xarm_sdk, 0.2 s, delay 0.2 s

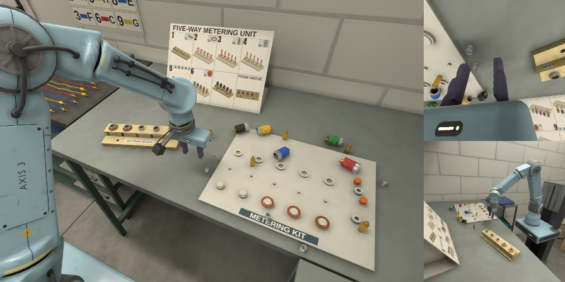R 517 -18 84, 1 0 -100, 0 100 0, 40. Base. Camera 118 -313 599, 63 33 -70, 42 -91 -5
arm.set_servo_cartesian([516.9, -17.5, 84.4, -179.9, 0.6, 180.0])
arm.set_gripper_position(476)
base.move(0.0, 0.0, 0.0)

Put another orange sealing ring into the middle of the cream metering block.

arm.set_servo_cartesian([499.1, -126.9, 83.3, -179.7, 0.5, 179.9])
base.move(0.0, 0.1, 0.0)
